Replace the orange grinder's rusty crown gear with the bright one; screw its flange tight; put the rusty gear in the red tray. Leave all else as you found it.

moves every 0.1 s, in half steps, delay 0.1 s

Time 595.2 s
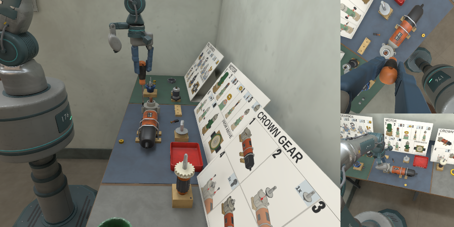C529 R469570463502600499402502481031e389453458

R493498517502620500500
R498498518502620500500
R502498516502622500500
R505498515502622499500
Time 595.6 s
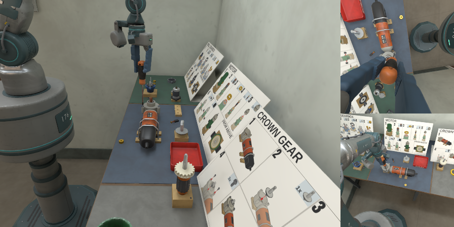C529 R469570466501600498422502563031e390453459

R508498514500620497500
R511496512500620497500
R512496508501620498500
R514498503500622498500
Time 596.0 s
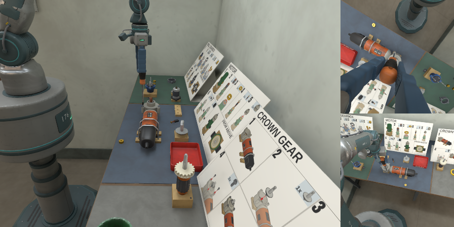C529 R471570469500600498497502600031e392454460

R516498500500622500500
R516498497500620500500
R515498494499620498500
R512496489499620498500
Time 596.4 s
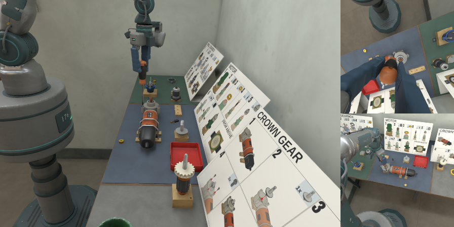C529 R475570469499600499567502575031e395455460

R508496485499622499500
R506498485498622499500
R503498484498612499500
R501498490500572500500
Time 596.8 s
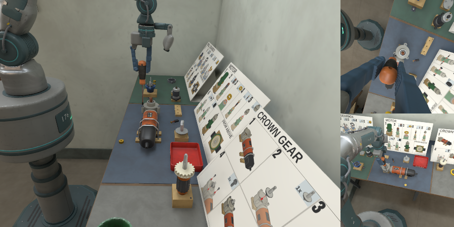C529 R477570466498600500600502497031e397456459

hold
R498498500500504500500
hold
R498496499500502500500
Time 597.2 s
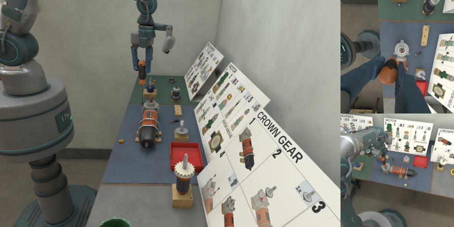C529 R477570465498600500597502476031e397456458

R498496499
hold
hold
R498502501
R499506498
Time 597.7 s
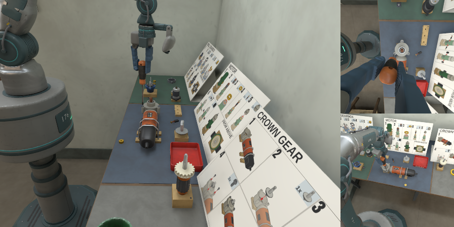C529 R477570465498600500597502475031e397456458

R498510499
R498510501500492500500
R496508507500452500500
R493508514500408502500
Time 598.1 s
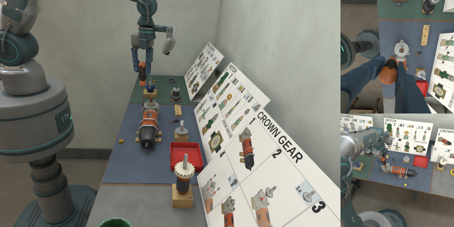C529 R477571465499600500597501477031e398457458

R490508515500384502500
R485508513502378502500
R483508510502376501500
R480508507502378501500
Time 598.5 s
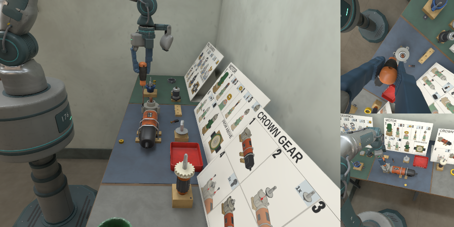C529 R476571468498600498582502557031e396456460

R480508504502378501500
R480508500502378503500
R480508496502378504500
R480508494500378502500
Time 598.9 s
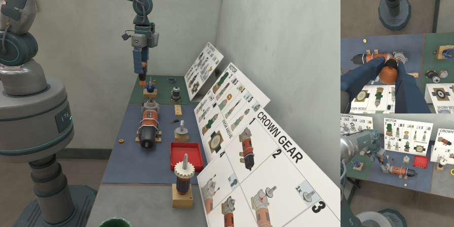C529 R472571469500600498509502600031e394455460

R482508490500378502500
R485508486500378502500
R488508483498378504500
R491508483499378502500
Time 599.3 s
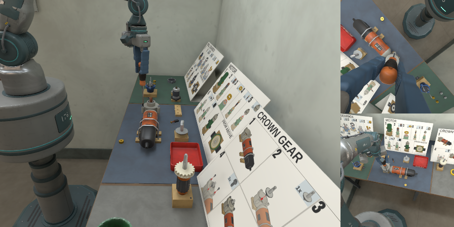C529 R469571467501600498430502572031e391454459

R495508481498378501500
R500510482498378501500
R504510482498378501500
R507510484498378498500
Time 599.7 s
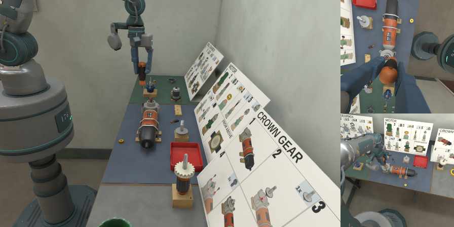C529 R469571463502600499400502504031e390453458

R510510488498378498500
R513510490499378497500
R515510496500378497500
R514508498500386497500
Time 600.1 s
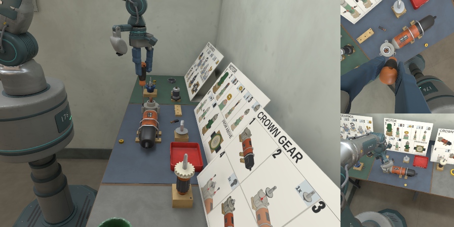C529 R472571460502600501441502419031e392454456

R510498501500424496500
R503490501
R498488502
R498488500501508496500
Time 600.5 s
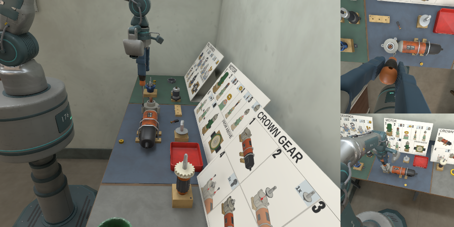C529 R473571460501600501481501402031e393455456

R490494500500548498500
R484496501500592500500
R481498506501614502500
R482498508501620502500
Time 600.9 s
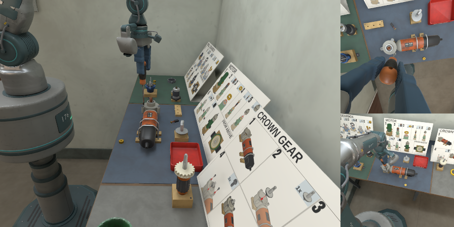C529 R472570461503600500441502419031e390453457

R485498511501620501500
R488496513502620501500
R491496516502620501500
R493498517500620500500
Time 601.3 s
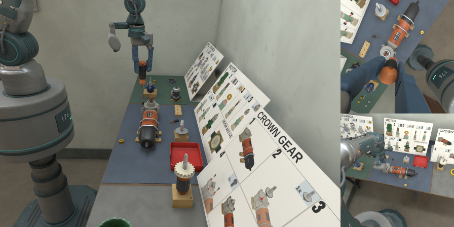C529 R469570463502600499402502481031e389453457

R498498516500620500500
R502498516502622500500
R505498515502622499500
R507498515500620497500
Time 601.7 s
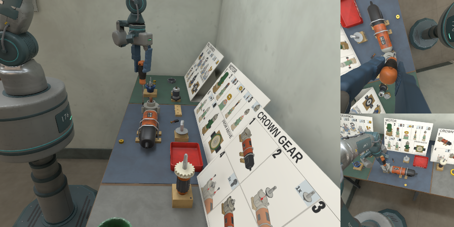C529 R469570466501600498422502562031e390453459

R511498512500620497500
R513498509501622498500
R514498503500622498500
R516496500500620498500
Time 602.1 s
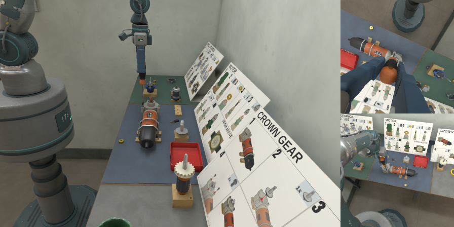C529 R472570469500600498497502600031e392454460

R514496497500620498500
R514498492500620500500
R512498489500620500500
R509498487499622499500
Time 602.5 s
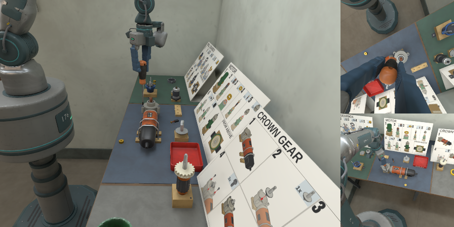C529 R475570468498600499581502559031e396456460

R506496485498622499500
R503496484498612499500
R501498490500572500500
R500498496
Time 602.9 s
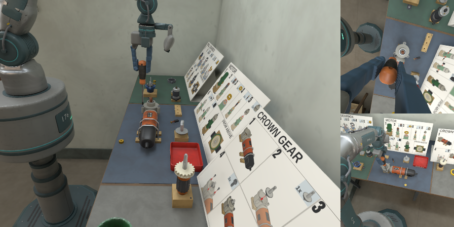C529 R477570465498600500598502481031e397456458

R498498498500504500500
hold
R498498500500502500500
R498500500
R498504499
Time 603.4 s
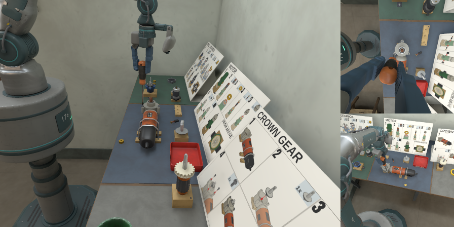C529 R477570465498600500597502475031e397457458

R498508499
R496510501498492501500
R494508508500452500500
R493508512500408502500
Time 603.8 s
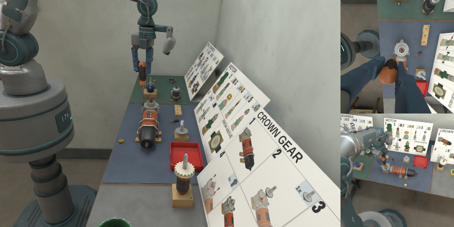C529 R477571465498600500597502477031e398457459

R490508513502384502500
R485508513502378502500
R482508512502376501500
R480508507501376503500
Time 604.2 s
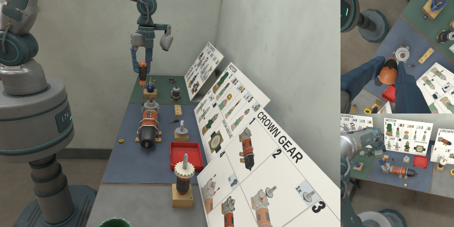C529 R476571468499600499588502548031e397456460

R480508504502378504500
R480508500502378503500
R479508496501378502500
R480508492500378502500
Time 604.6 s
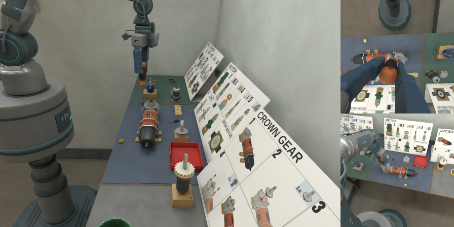C529 R473571469500600498520502598031e394455460

R482508490500378504500
R485508486499378504500
R487508485498378504500
R489508481499378502500
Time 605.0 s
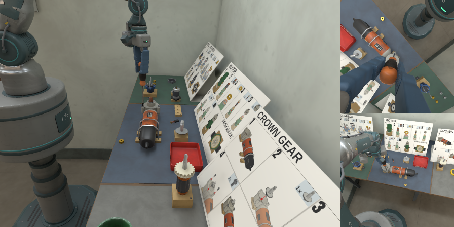C529 R469571467501600498430502571031e390453459

R495508481498378501500
R499508480497378499500
R504508482496378499500
R507508484498378500500
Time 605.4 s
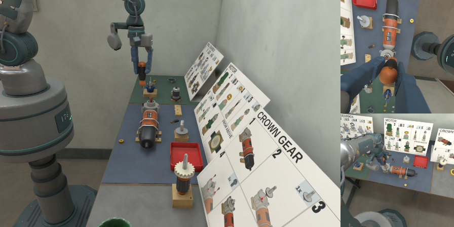C529 R469571463502600499400502504031e390453458

R510508488498378500500
R513508490499378497500
R513508495498378496500
R514508498500386497500
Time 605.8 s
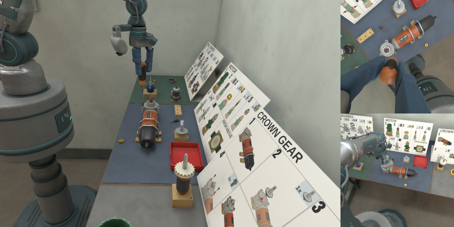C529 R471571460502600501441502419031e392454456

R509498499501426497500
R503488501501470496500
R498486502
R498488502499506496500
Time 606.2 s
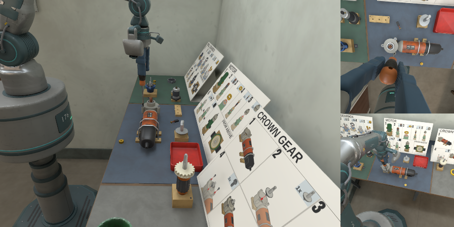C529 R473570460502600502481502402031e392454456

R490496500500548500500
R484498501500592502500
R480498505501616502500
R482498508500620500500
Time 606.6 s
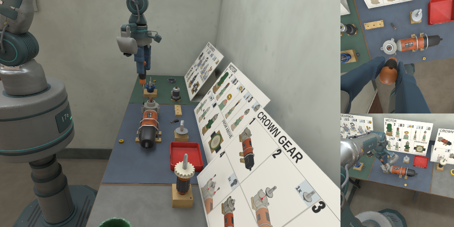C529 R472570460503600501450502413031e390453456

R485498511500620500500
R488496514502620501500
R491496516502620501500
R495498517502620500500
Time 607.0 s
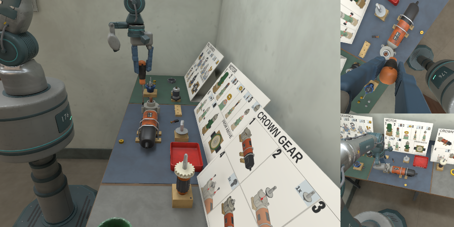C529 R469570463503600499402502481031e389453458

R498498516502620500500
R502498516501620498500
R505498515501620497500
R507498515502622499500
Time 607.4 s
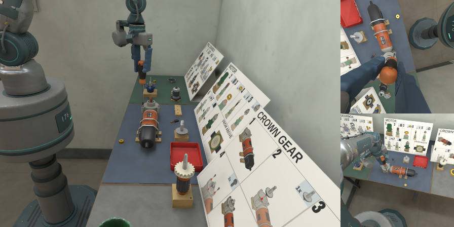C529 R469570466502600498422502562031e389453459

R511496512501622498500
R514496507501622498500
R514498503500620498500
R514498500500620498500
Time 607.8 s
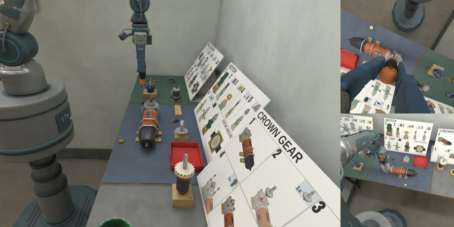C529 R472570469500600498508502600031e393454460

R514498497500620500500
R513498494500622500500
R512498489499622498500
R510496485499620499500
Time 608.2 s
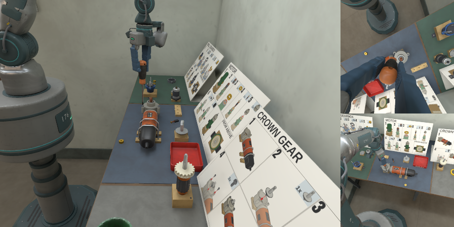C529 R475570468499600499581502558031e396456460

R507496483498620499500
R503496484498612499500
R499498490498572500500
R498498496500528500500
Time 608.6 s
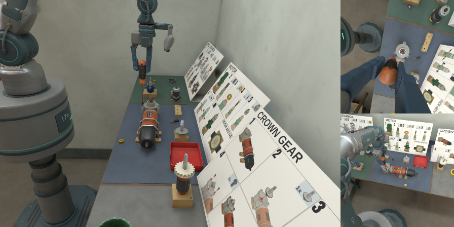C529 R477570465498600499599502488031e397456459

R498498500500506500500
hold
hold
R500502500
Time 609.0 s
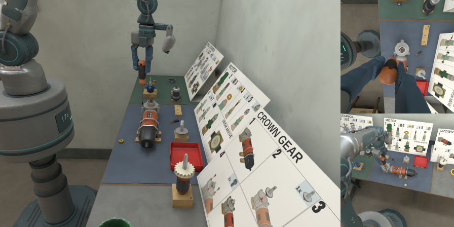C529 R477570465498600499597502475031e397456459

R500506500
R500508500
R498508500500492500500
R495506505502452500500
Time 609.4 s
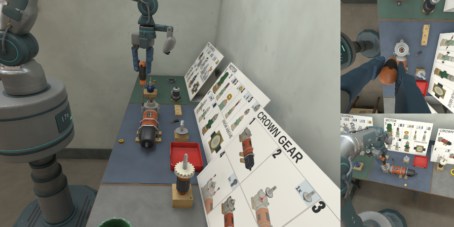C529 R478571465498600499597502476031e398457459

R493508512502408500500
R490508515502384500500
R487508515502378500500
R484508512502378501500
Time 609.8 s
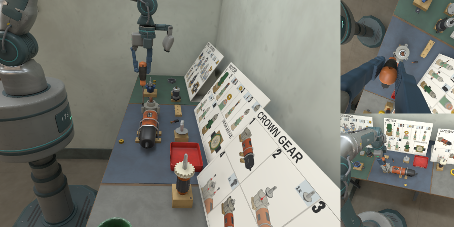C529 R477571467498600499596502528031e398457460

R482508508504378502500
R480508504503378503500
R478508501502378503500
R479508496501378502500
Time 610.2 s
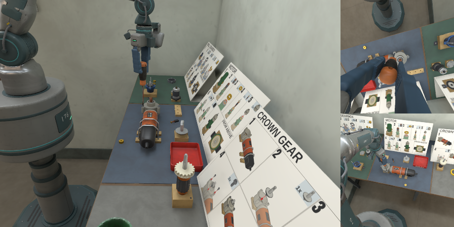C529 R474571469499600498541503591031e395456460

R480508492500376502500
R482508490500376504500
R485508486499378504500
R488508483499378502500
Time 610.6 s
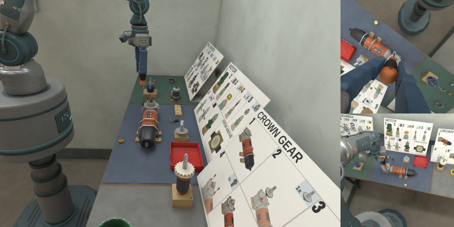C529 R470571468501600497456503590031e392454460

R489508481499378502500
R495508481498378501500
R500508482497378499500
R504508482498378499500
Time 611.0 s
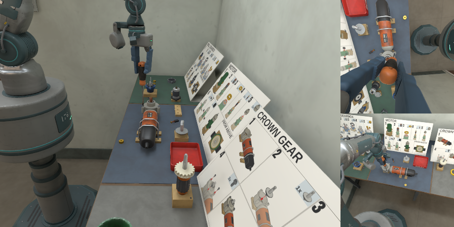C529 R469571464502600499403502525031e390453458

R507508484498378498500
R510508488498378498500
R513508490499378497500
R516508494500378497500
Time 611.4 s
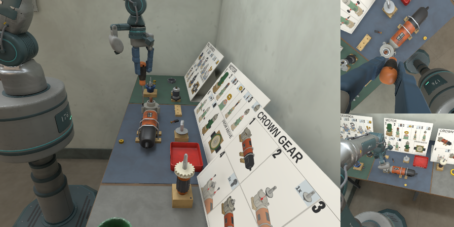C529 R470571461502600500418502442031e391454457

R516506496500386497500
R510498501500426496500
R503488501501470496500
R498486502
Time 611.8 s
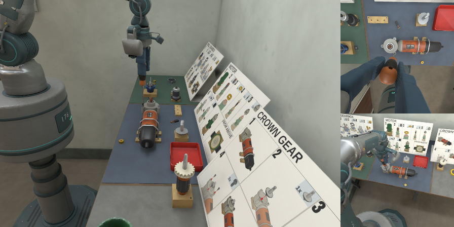C529 R473571460501600501480501402031e393455456

R498488500501506496500
R490496500500548498500
R484498501500592500500
R481498506500616500500
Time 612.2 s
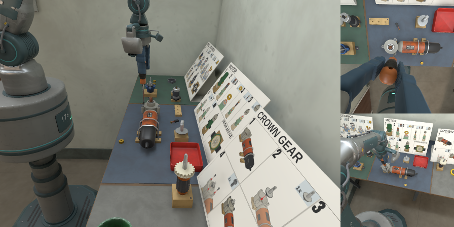C529 R473569460503600501468502405031e391454456

R482498508501618502500
R485496511501620501500
R488498513502620501500
R491498516502620501500
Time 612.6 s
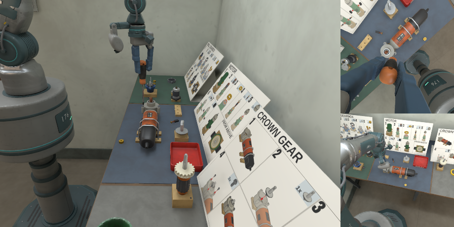C529 R470569462503600499404502471031e389453457

R493498517502620500500
R498498516502622500500
R502498516502622500500
R505498515502620499500
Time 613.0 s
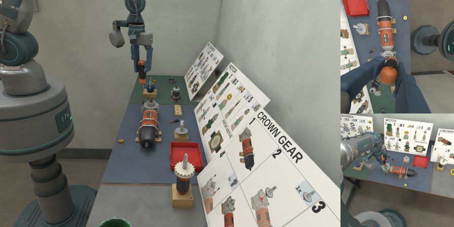C529 R469570466502600499416502554031e389453459

R507496515500620497500
R511496512500620497500
R513496509501622498500
R514498503500622500500
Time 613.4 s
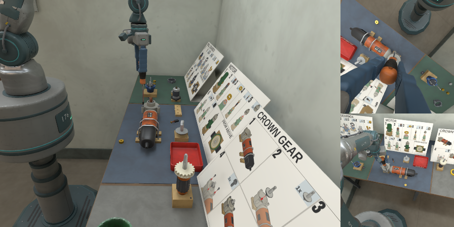C529 R471569468501600498486503599031e392454460

R514498500500620500500
R514498497500620498500
R515498494499620498500
R512496489499622498500
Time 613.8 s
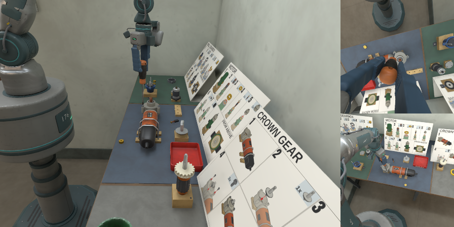C529 R474570469499600498558502581031e394455460

R509496487499622499500
R506496485498620499500
R503498484500612500500
R501498488500572498500
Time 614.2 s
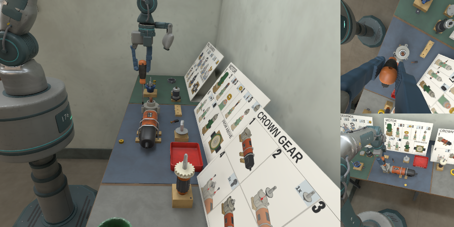C529 R477569466498600499600502508031e397456459

R499498494500528498500
hold
hold
R496502501500502500500
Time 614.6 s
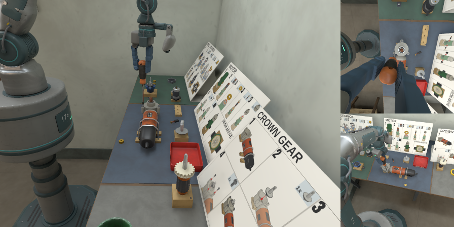C529 R477569465499600500597501476031e397456458

R494506499
R496508499
R496508501501492502500
R496510507500452502500
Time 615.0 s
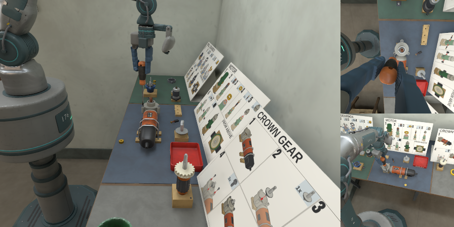C529 R477571465499600499597501476031e397457459

R493508514500408502500
R488508516502382502500
R485508513502378502500
R482508511503378503500
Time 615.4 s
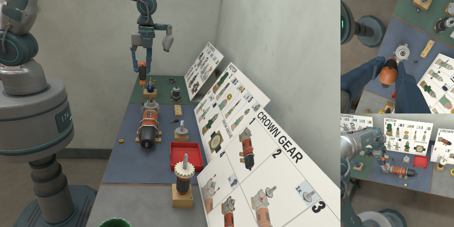C529 R476571467499600498596502528031e397456460

R482508508503378504500
R479508506502378504500
R478508501502378503500
R477508497502378504500
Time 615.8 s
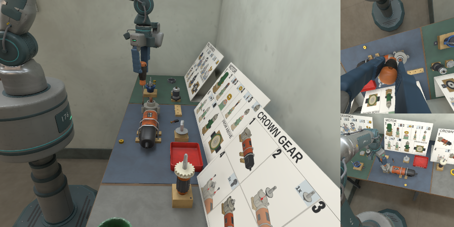C529 R473571469500600497531503595031e394455460

R478508492501376506500
R480508490500376506500
R482508488499378506500
R486508484498378504500
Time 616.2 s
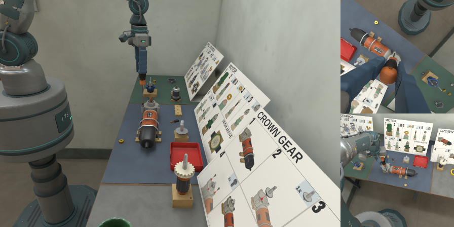C529 R470571467501600497447503585031e390453459

R489508481499378504500
R495508481498378504500
R497508481497378504500
R502508483496378501500
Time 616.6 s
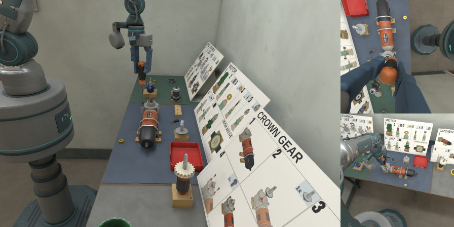C529 R469571464502600499401503514031e389453458

R505508484498378500500
R508508487498378500500
R513508490498378499500
R513508495498378499500
